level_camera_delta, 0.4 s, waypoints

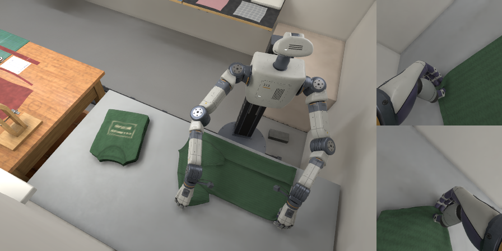R 38 1284 331, 0 100 0, -42 0 -91, 15, tips 15 30 124, 21 60 125, 4 59 126, -13 60 122, -28 62 109. L 518 1284 248, 0 100 0, 42 0 91, 15, tips 14 -30 124, 21 -61 125, 4 -58 125, -13 -60 122, -28 -62 109. Base. Camera 1299, 3 84 54, 100 -4 0

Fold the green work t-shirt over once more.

R502506505500500500485t501507500i500491500m500490500r500490500l501492500 L503506504500500500487t501493501i500508500m500507500r500509500l501508500 B500500500
